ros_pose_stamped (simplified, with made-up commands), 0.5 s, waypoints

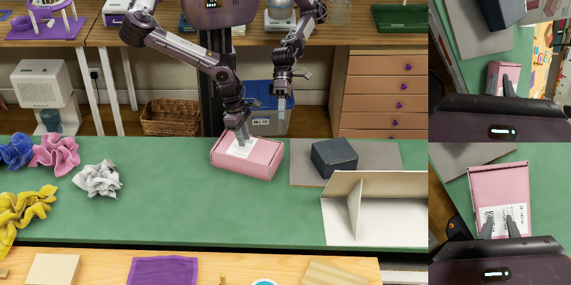R 462 -1 89, 18 19 -97, 81 -58 3, 30. L 420 142 129, 66 -19 -73, 64 -37 67, 13. Base. Camera 1749 -279 1203, -75 10 -65, 18 98 -5
right_pose: {position: {x: 0.4624, y: -0.0011, z: 0.0891}, orientation: {x: -0.881, y: -0.454, z: -0.123, w: 0.044}}
right_gripper: {position: 0.0296}
left_pose: {position: {x: 0.4203, y: 0.1423, z: 0.1293}, orientation: {x: 0.790, y: 0.492, z: 0.246, w: 0.272}}
left_gripper: {position: 0.0132}
base: {forward: 0.0000, left: 0.0000, turn_left: 0.000}

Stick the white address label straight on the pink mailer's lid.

right_pose: {position: {x: 0.4477, y: 0.0076, z: 0.0771}, orientation: {x: -0.884, y: -0.449, z: -0.125, w: 0.048}}
left_pose: {position: {x: 0.4200, y: 0.1430, z: 0.1294}, orientation: {x: 0.792, y: 0.490, z: 0.241, w: 0.273}}
base: {forward: 0.0000, left: 0.0004, turn_left: 0.000}
